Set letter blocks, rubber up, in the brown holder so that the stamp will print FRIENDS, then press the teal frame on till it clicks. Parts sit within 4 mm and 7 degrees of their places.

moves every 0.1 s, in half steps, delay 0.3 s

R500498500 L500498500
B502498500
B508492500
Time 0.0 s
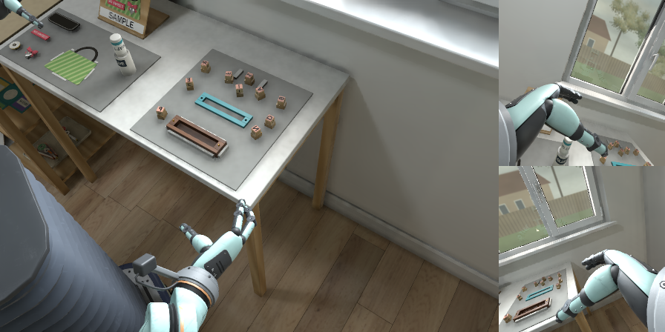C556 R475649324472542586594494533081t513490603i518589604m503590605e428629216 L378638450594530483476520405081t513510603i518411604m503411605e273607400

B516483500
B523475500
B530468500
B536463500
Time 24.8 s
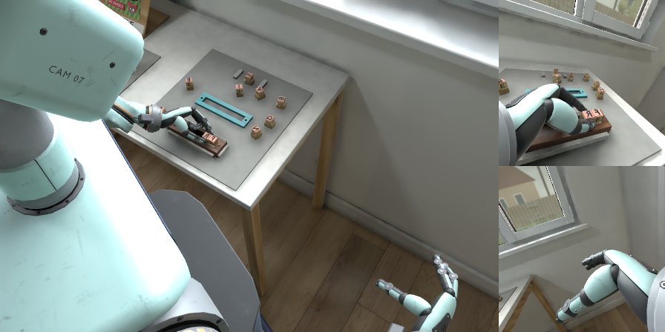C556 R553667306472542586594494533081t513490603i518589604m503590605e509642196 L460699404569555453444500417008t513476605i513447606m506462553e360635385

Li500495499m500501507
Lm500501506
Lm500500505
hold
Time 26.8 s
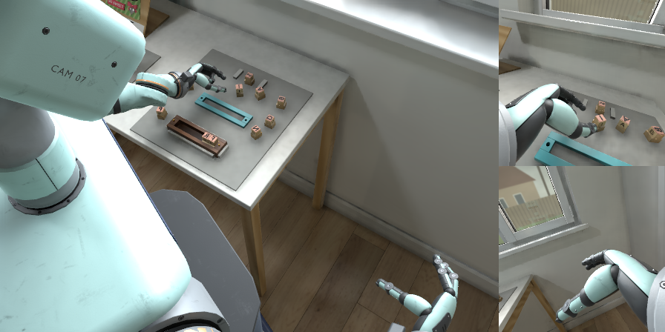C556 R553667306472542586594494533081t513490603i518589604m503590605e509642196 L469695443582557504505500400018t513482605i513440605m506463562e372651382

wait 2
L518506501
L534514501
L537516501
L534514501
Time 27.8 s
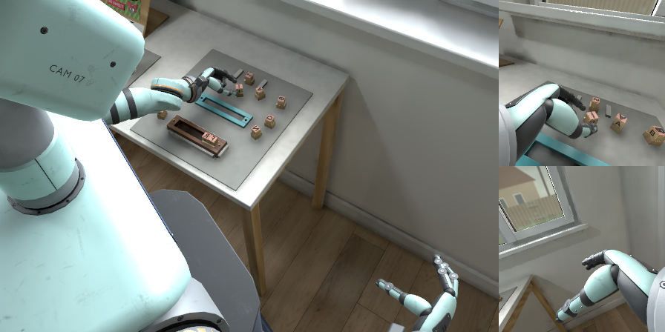C556 R553667306472542586594494533081t513490603i518589604m503590605e509642196 L477700444582557505506499400018t513482605i513440605m506463562e381657381

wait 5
Lt500493499i500504500
L496496500t499488500i500510501
Lt499491500i500511501
L498498499t500496500i500505500
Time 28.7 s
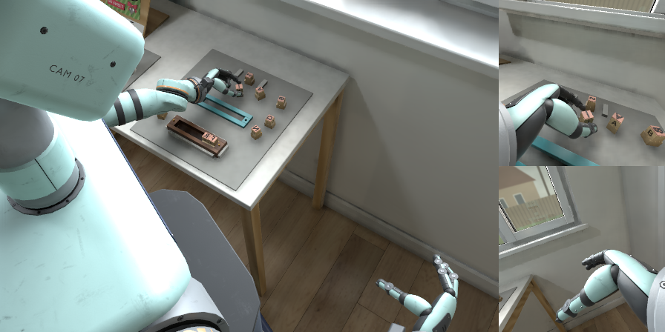C556 R553667306472542586594494533081t513490603i518589604m503590605e509642196 L478701444582557505506500400018t513482605i513440605m506463562e383658382

Li500504499
Lt501494498i501507498m500500499
Lt501490497i502510497m500500497
hold
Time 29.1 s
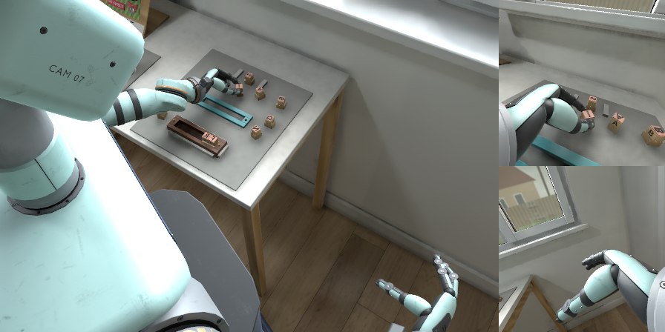C556 R553667306472542586594494533081t513490603i518589604m503590605e509642196 L478701444582557505506500400006t513474605i513447606m506463562e383658381

L500484500m500500497
L498458499i501509497m500500497
L489444484500508500500
L471448458497526498500e431428538
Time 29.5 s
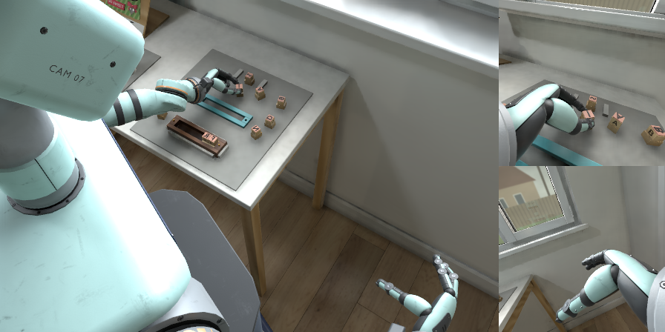C556 R553667306472542586594494533081t513490603i518589604m503590605e509642196 L478701444582557505506500400005t513473604i514449606m506463560e383658381

L455462434490544497500m500500497e417392554
L445482416487560499500
L442492413486564501500
L445496416486558501500m500500498
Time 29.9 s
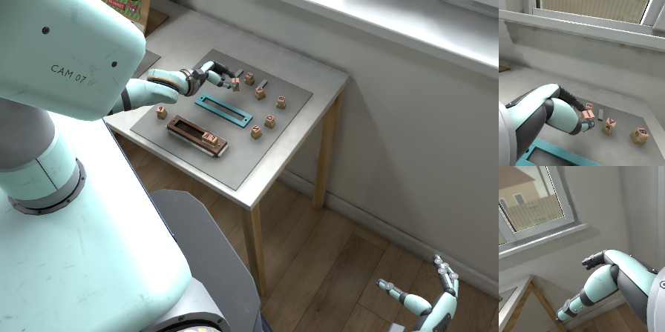C556 R553667306472542586594494533081t513490603i518589604m503590605e509642196 L475692440582557498498499400005t513473605i513449606m506463557e374650386

L454498429488548500500
L463498444492532502500
L476498462495518501500
Lm500499499
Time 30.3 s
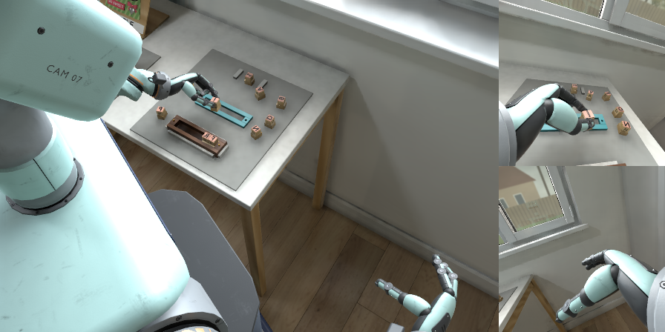C556 R552667306472542586594494533081t513490603i518589604m503590605e509642196 L463689420572555459457490410005t513473605i513449606m506463555e363625397

hold
L500496500500502500500
hold
hold
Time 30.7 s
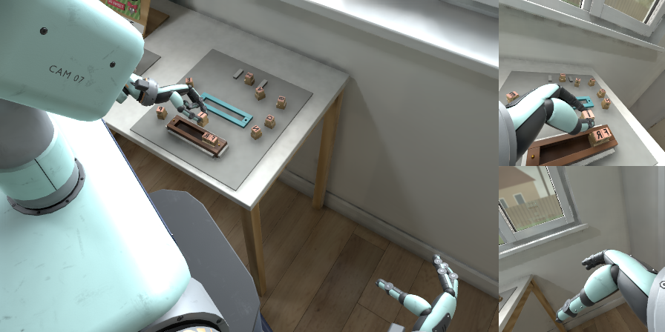C556 R553667306472542586594494533081t513490603i518589604m503590605e509642196 L457690412565554446444486419005t513473605i513449606m506463554e362618399

hold
L489504487496498502500
L482510475494496503500
L487516479496498502500
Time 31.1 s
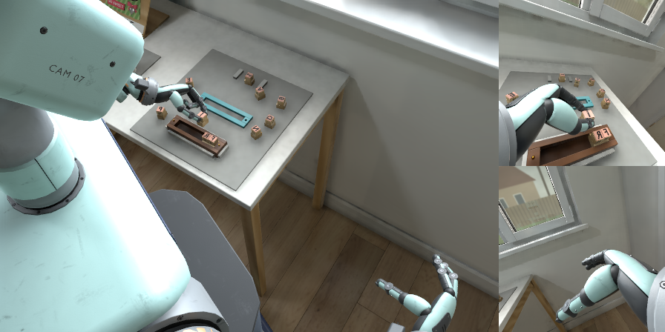C556 R553667306472542586594494533081t513490603i518589604m503590605e509642196 L457689412564554445443486419005t513473605i513449606m506462553e362618400

L495520485
L501520491
L502516497
L506508501
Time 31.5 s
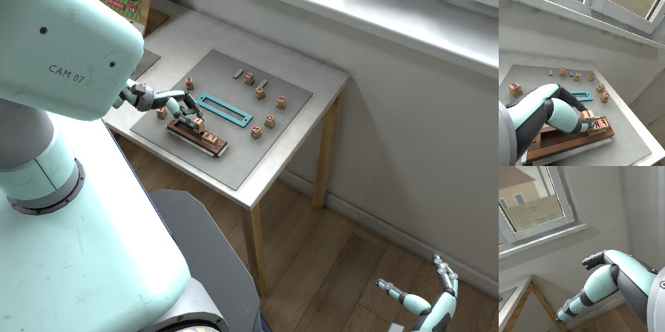C556 R553667306472542586594494533081t513490603i518589604m503590605e509642196 L455692408564554445445483419005t513473605i513449606m506462553e361619398

L508502502
L504502498511500493500
L500504493520498486500
L495508492519498488500
